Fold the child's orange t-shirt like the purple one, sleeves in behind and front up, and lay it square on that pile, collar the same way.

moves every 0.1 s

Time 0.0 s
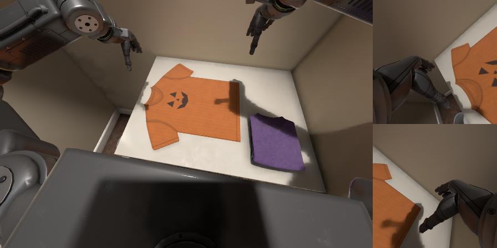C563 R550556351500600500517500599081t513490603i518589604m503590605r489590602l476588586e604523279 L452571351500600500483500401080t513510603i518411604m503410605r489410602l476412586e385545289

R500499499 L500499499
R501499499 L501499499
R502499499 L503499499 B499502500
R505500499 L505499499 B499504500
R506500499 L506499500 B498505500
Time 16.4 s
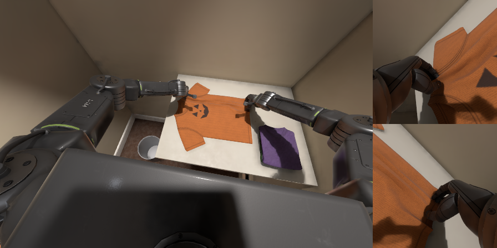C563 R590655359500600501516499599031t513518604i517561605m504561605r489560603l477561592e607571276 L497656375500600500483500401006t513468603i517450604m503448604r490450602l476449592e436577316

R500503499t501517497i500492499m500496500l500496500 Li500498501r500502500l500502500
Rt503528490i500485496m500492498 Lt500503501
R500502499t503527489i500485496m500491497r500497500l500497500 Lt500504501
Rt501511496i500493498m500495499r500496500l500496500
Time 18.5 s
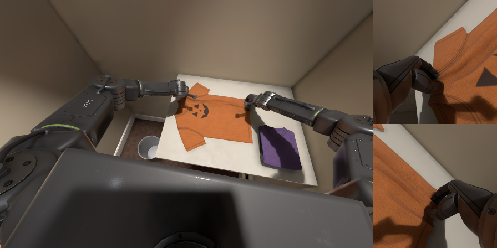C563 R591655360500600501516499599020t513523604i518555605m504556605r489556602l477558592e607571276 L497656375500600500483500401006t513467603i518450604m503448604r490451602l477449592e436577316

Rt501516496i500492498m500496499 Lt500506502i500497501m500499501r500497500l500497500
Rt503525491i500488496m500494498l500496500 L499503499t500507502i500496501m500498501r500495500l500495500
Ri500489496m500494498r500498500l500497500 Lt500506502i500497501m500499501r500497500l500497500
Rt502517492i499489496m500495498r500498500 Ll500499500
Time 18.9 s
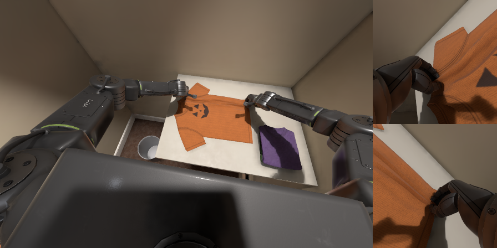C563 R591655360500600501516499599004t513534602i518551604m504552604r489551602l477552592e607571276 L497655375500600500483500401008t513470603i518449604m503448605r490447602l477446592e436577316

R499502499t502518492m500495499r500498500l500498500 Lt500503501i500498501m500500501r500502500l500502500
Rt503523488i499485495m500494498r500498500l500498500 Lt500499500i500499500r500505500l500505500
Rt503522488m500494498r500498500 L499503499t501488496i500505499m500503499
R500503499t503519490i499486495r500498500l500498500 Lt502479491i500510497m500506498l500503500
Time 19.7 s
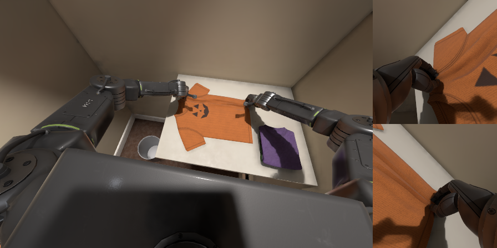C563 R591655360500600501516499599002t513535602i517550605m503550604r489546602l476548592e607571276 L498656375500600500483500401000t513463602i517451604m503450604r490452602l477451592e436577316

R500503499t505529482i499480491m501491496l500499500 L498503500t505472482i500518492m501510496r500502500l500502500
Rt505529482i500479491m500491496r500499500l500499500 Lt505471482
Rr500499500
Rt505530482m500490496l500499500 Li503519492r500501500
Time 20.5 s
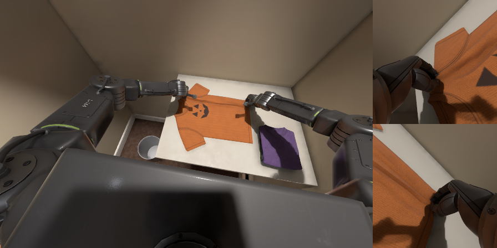C563 R591655360500600501516499599001t513536602i517550605m503549605r489544602l477546592e607571276 L497655375500600500483500401000t514463602i517451605m504451605r490455602l476454592e436577316

hold
Rt505531480m501489495r500499500l500499500
Lt505470481r500501500
Lm500510495
Ri498477490
R499502499 L499502499
R499498498t505532480 L498498498
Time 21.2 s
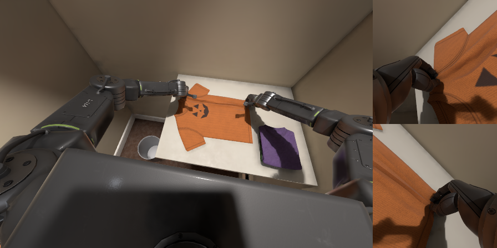C563 R591655360500600501516499599001t513536603i518550606m502548605r489543603l477544592e607571276 L497655375500600500483500401000t513462602i516451605m504451605r490457602l476454592e436577316

R500494497m502489495r500499500l500499500 L498494497
R500488495 L498488496
R499483493i498476489r500498500 L498483494l500501500
R499480491 L497480492m500511495
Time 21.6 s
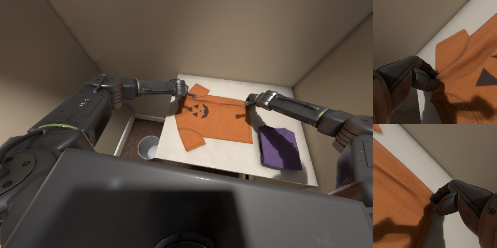C563 R590652358500600501516499599001t513536603i518550606m503548605r489542603l476544592e609569273 L497653373500600500483500401000t513462602i516450605m504451605r490457602l476455592e433575315

R498479489t505532479 L497478490
R498479488m501488494l500499500 L497478489
R497479486 L496478487
R497479484 L496479484i500521491
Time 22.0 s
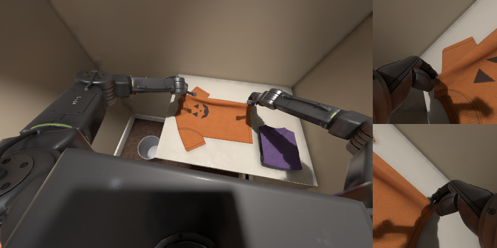C563 R590646354500600501516499599000t514536603i519550606m503548605r489541603l476543592e613566270 L496646371500600500483500401000t513462602i516450605m504452605r490457602l476455592e429572316

R497479482 L496479483e487488500
R496480481 L496481481500500500500e488489500
R497482481 L496482481t504470480i497521490r500501500
R496485482 L496485481
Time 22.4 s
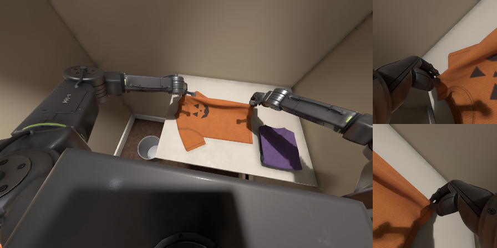C563 R589639349500600501516499599000t514536603i519550606m503548605r489541603l476543592e617563265 L495639365500600500483500401000t515461602i520451606m504453604r490457602l476455592e424568315

R497487483 L496487483l501501500
R497489485 L497489485
R498492488 L497492488500500500500
R498495492 L498495492
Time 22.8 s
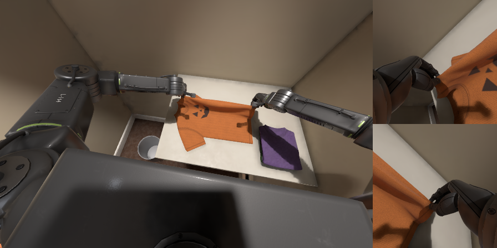C563 R589636344500600501516499599000t514536603i519550606m503548605r489541603l476543592e620561260 L494636361500600500483500401000t515461602i519451606m504453604r490458602l477456592e421567315

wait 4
R499499499
hold
hold
R499497498 L499497497
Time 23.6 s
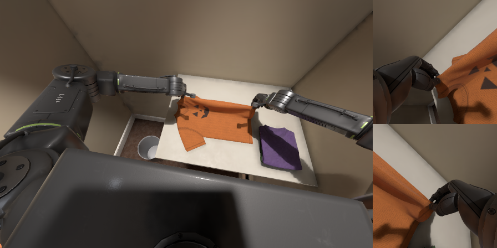C563 R588635343500600501516499599000t514536603i519550606m503548605r489541603l476543592e620561260 L494635359500600500483500401000t515461602i519451606m504453604r490458602l477456592e420567315

R499493496 L499493496
R499488494 L498489494
R498485492e503491497 L498485492
R498482490 L498482490
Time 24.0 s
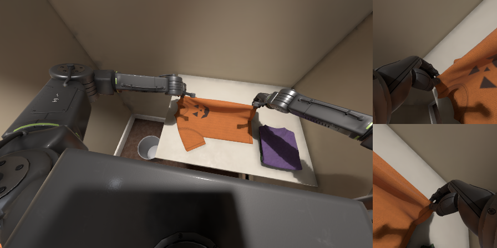C563 R588632342500600501516499599000t514536603i519550606m503548605r489541603l476543592e621559258 L494632358500600500483500401000t515461602i519451606m504453604r490458602l477456592e419566314

R498480489 L498480489
R498478488 L497478488
R498477487 L497477487e493487500
R497476487 L497476487
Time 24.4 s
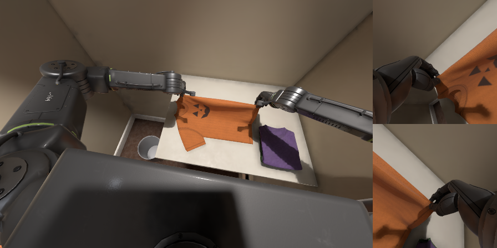C563 R588626338500600501516499599000t514536603i519550606m503548605r489541603l476543592e623556255 L493626354500600501483501401000t515461602i519451606m504453604r490458602l477456592e417563314

R497475487 L497476487
R497476487 L497476487
R498477487 L497477487e496483501
R498478488 L497478488e496482501
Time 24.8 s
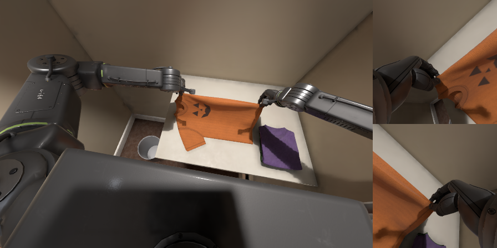C563 R587618335500600501516499599000t514536603i519550606m503548605r489541603l476543592e625553251 L492618351500600501483501401000t515461602i519451606m504453604r490458602l477456592e414558314

R498480489 L497481489e499480502
R498483491 L498483491e497483501
R498486492 L498486493e498484501
R499490495 L498490495e500487501
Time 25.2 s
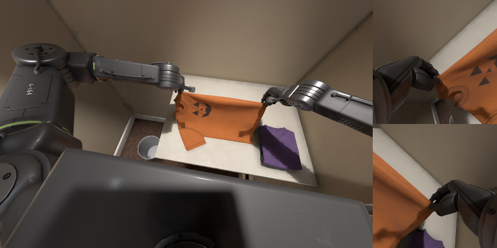C563 R587612332500600501516499599000t514536603i519550606m503548605r489541603l476543592e626551247 L492612348500600501483501401000t515461602i519451606m504453604r490458602l477456592e413552314

R499494497 Le502493501
hold
hold
hold
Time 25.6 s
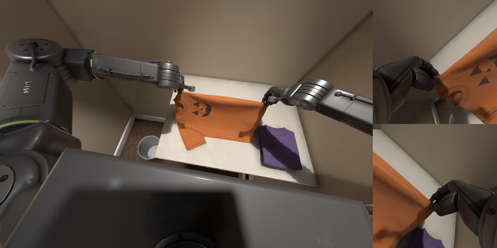C563 R587611331500600501516499599000t514536603i519550606m503548605r489541603l476543592e626551247 L492611347500600500483500401000t515461602i519451606m504453604r490458602l477456592e413550314

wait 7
R500502502 L500502502
R500505505 L500504505
R501507508 L501507508
R501508510 L501508510
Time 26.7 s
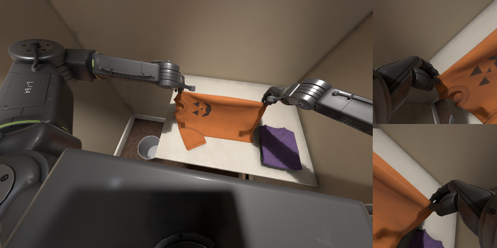C563 R587612332500600501516499599000t514536603i519550606m503548605r489541603l476543592e626551248 L492612348500600500483500401000t515461602i519451606m504453604r490458602l477456592e414551315

R501509510 L501509511
R501510511 L501510511
R502511511 L501510512
R501511512 L501511513
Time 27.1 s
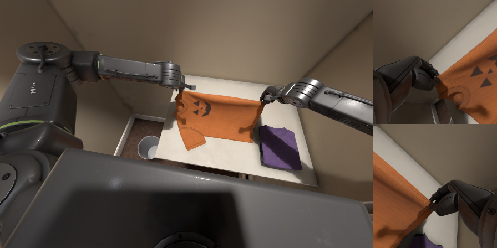C563 R587616336500600500516500599000t514536603i519550606m503548605r489541603l476543592e624552251 L492616353500600500483500401000t515461602i519451606m504453604r490458602l477456592e415553315

R502512513 L502512513
R502513513 L502513513
R502514513 L501514513
R502514514 L501514514
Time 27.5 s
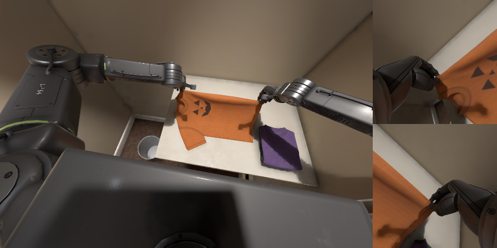C563 R588620341500600500516500599000t514536603i519550606m503548605r489541603l476543592e623554255 L493620357500600500483500401000t515461602i519451606m504453604r490458602l477456592e418555316

R502514514e493503516 L501515514
R502515514 L502516514
R502516514 L502516514
R502516514 L502517514
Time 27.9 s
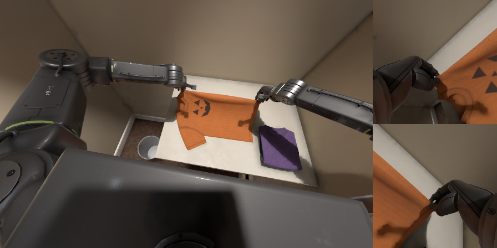C563 R589626346500600500516500599000t514536603i519550606m503548605r489541603l476543592e621556260 L494625362500600500483500401000t515461602i519451606m504453604r490458602l477456592e421558317

R502516515 L502517514
R502516515 L502516515e512506503
R502516515 L502516514
R502516514 L501516514
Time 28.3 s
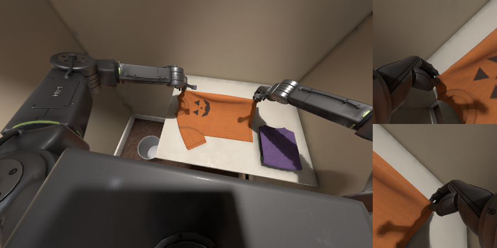C563 R590630350500600500516500599000t514536603i519550606m503548605r489541603l476543592e618559265 L495630367500600500483500401000t515461602i519451606m504453604r490458602l477456592e424560317

R501515514 L502516513
R502515513 L501515514
R501515513 L501515514
R502515513 L502514513
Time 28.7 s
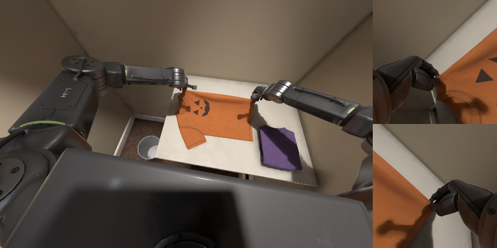C563 R591637356500600500516500599000t514536603i519550606m503548605r489541603l476543592e615561269 L496636372500600500483500401000t515461602i519451606m504453604r490458602l477456592e428563318

R501513513 L502514512
R501512512 L502512512
R502511512 L501512512
R501510511 L501511512
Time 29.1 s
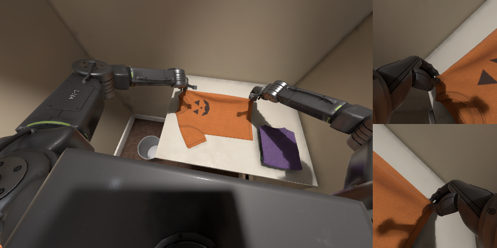C563 R591641360500600500516500599000t514536603i519550606m503548605r489541603l476543592e611564273 L496640376500600500483500401000t515461602i519451606m504453604r490458602l477456592e432566318

R501509511 L501510512
R501509511 L501509511
R501508510 L501508510
R501507509 L501507508
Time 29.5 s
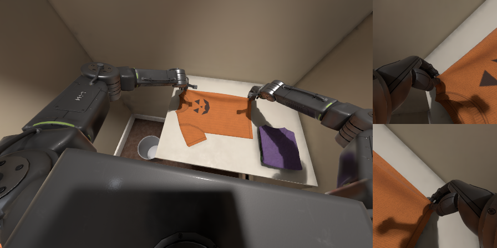C563 R592645364500600500516500599000t514536603i519550606m503548605r489541603l476543592e608566276 L497644380500600500483500401000t515461602i519451606m504453604r490458602l477456592e436569318

L500504506
R500502502
L499500500
hold
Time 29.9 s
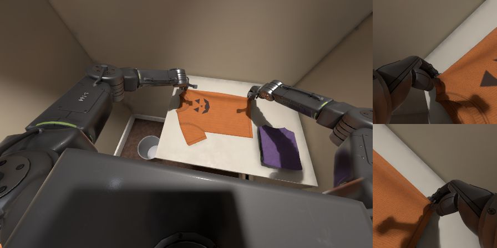C563 R593646366500600501516499599000t514536603i519550606m503548605r489541603l476543592e606567277 L497646382500600500483500401000t515461602i519451606m504453604r490458602l477456592e437569318

hold
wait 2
R499500501 L500501501
R500502504 L500503503
R500504506 L500505506
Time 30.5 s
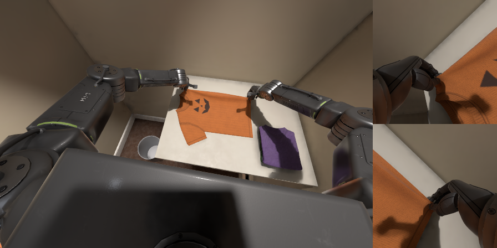C563 R593647367500600501516499599000t514536603i519550606m503548605r489541603l476543592e606568278 L498646383500600500483500401000t515461602i519451606m504453604r490458602l477456592e438570318

R501505508 L501506507
R501505508 L501506508
R501505509 L501506508
R501505510 L501506509
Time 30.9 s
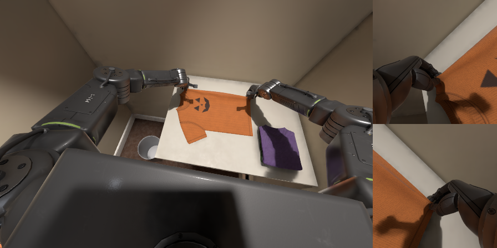C563 R593649370500600501516500599000t514536603i519550606m503548605r489541603l476543592e602569280 L498649386500600500483500401000t515461602i519451606m504453604r490458602l477456592e441571318

R500506510e483505514 L501507510
R501506510 L501507510
R501506510 L501507510
R501505509 L501506509
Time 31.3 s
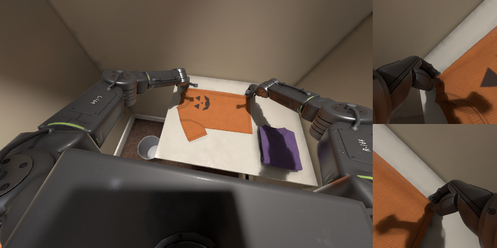C563 R594651373500600500516500599000t514536603i519550606m503548605r489541603l476543592e598571284 L499651389500600500483500401000t515461602i519451606m504453604r490458602l477456592e446573317

R501505508 L501505509
R500504507 L501504508
R500504506 L500503507
hold
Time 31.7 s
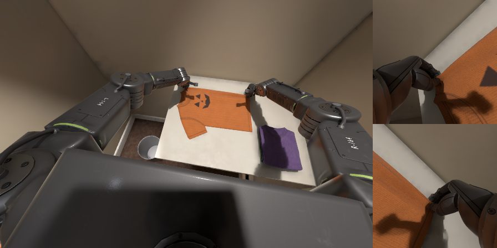C563 R594653377500600500516500599000t514536603i519550606m503548605r489541603l476543592e593573287 L499653393500600500483500401000t515461602i519451606m504453604r490458602l477456592e452575316

R499501501 L499501501
hold
hold
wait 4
R499498497
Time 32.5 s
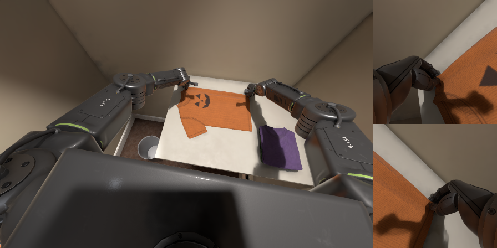C563 R594653377500600501516499599000t514536603i519550606m503548605r489541603l476543592e591574287 L499653393500600500483500401000t515461602i519451606m504453604r490458602l477456592e453576316

L499499497
hold
hold
hold
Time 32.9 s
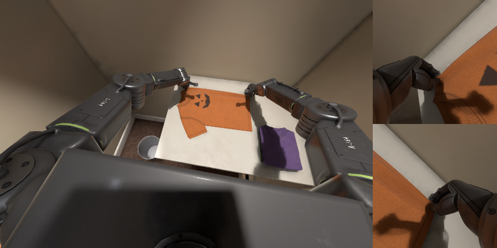C563 R595653377500600501516499599000t514536603i519550606m503548605r489541603l476543592e592574287 L499653393500600500483500401000t515461602i519451606m504453604r490458602l477456592e453576316

hold
Rt504532480 Lt503472482
Rt503523487i497483492m500492496r500503500l500504500 Lt502480488i497515493m500505497r500497500l499497500
Rt500504498i498495497m500500499r500507500l500508500 Lt499499499i498504498m500498500r500492500l499493500
Rt500490502i500503499m500506500r500511500l500510500 Lt498514503i499496500m500493501r500488500l500491500
Rt500487502i501504499m500506500r501508499l500510500 Lt499516503i500495500m500492501r500492500l500493500
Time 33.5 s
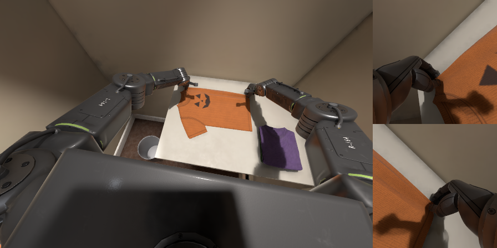C563 R594653377500600501516499599005t513533603i517551605m503551605r489548603l476550592e592574287 L499653393500600500483500401001t514464602i517450605m504450605r490450602l476450592e453576316

Rt500487502i501505500m500506500r500507500 Lt499517502i500494500m500493501r500495500l500494500
Rt500494500i500503500m500502500r500504500 Lt500507500i500498500m500498500l500496500
Rt500499500i500501500 Lt500501500
R498498498t500499500i500501500m500501500r500503500l501503500 Lt500501500i500498500m500498500r500497500l500496500
